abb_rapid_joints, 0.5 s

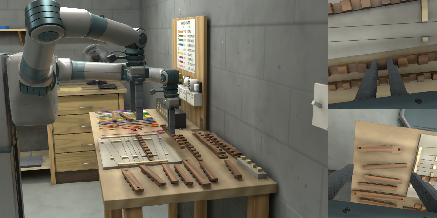R joints -11 120 18 123 -62 78 -142, 429 -424 263, 0 0 -100, 0 100 0, 128. L joints 85 11 -87 82 -96 91 -110, 648 -16 77, 1 0 -100, 0 100 0, 20. Torso joints 712. Base. Camera 237 -1828 550, 20 96 -19, 98 -21 -1
T_ROB_R: MoveAbsJ [-11.4,120.3,17.8,123.4,-62.4,77.6,-141.9], vmax, fine, tool0;
T_ROB_R: g_MoveTo 128.0;
T_ROB_L: MoveAbsJ [85.3,11.4,-87.2,81.6,-95.5,90.6,-109.7], vmax, fine, tool0;
T_ROB_L: g_MoveTo 20.0;
Set_torso [711.8];
Set_base [0.0,0.0,0.0];

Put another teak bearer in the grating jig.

T_ROB_R: MoveAbsJ [-11.5,120.3,17.8,123.3,-62.5,77.6,-141.9], vmax, fine, tool0;
T_ROB_L: MoveAbsJ [85.5,14.1,-86.6,107.5,-93.7,93.5,-86.7], vmax, fine, tool0;
T_ROB_L: g_MoveTo 0.0;
Set_base [0.0,0.1,0.0];
